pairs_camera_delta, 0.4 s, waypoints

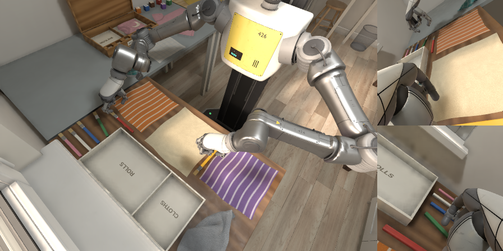R -320 -80 839, -6 55 83, -66 60 -45, 30, tips 14 18 123, 17 82 124, 7 47 80, -11 43 71. L 84 103 748, -6 56 83, 94 32 -15, 30, tips 14 -18 122, 17 -81 124, 7 -47 80, -11 -43 71. Base. Camera 774, 6 -56 -83

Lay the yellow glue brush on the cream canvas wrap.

R: position x=-7 y=+20 z=+20 rotation rx=-0.1 ry=+0.0 rz=+0.0 grip=-8 thumb thumb_x=+1 thumb_y=+6 thumb_z=+0 index index_x=+1 index_y=-8 index_z=+0 middle middle_x=+0 middle_y=+0 middle_z=+0 ring ring_x=+0 ring_y=+0 ring_z=+0 | L: position x=-1 y=+17 z=+24 rotation rx=-0.6 ry=+6.8 rz=+10.0 grip=-8 thumb thumb_x=+1 thumb_y=-6 thumb_z=+0 index index_x=+1 index_y=+8 index_z=+0 middle middle_x=+0 middle_y=+0 middle_z=+0 ring ring_x=+0 ring_y=+0 ring_z=-1 | base forward=+0 left=+0 turn_left=+0.0
